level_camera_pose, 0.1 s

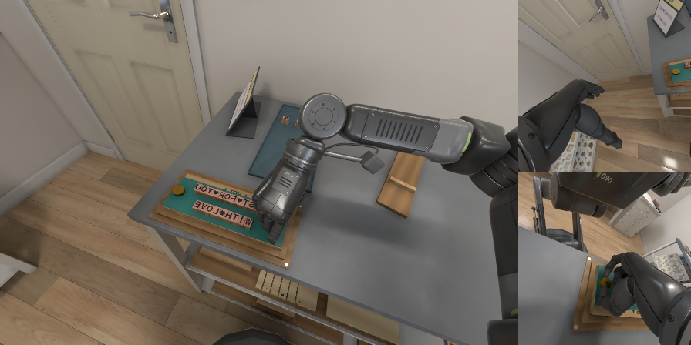R 60 379 192, 0 100 0, -58 0 -82, 8, tips 14 31 108, 21 64 109, 7 45 70, -10 42 62, -22 41 56. L -381 130 114, 0 100 0, 20 0 -98, 96, tips 15 12 123, 21 -106 124, 4 -106 125, -13 -107 122, -28 -104 102. Base. Head -12 35. Camera 406, 4 75 66, 100 -5 0
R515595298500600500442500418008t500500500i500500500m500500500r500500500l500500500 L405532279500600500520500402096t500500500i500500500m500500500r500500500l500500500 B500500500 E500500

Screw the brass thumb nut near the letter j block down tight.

R515595298500600500442500418000t505504497i497494497l501500499 E501499
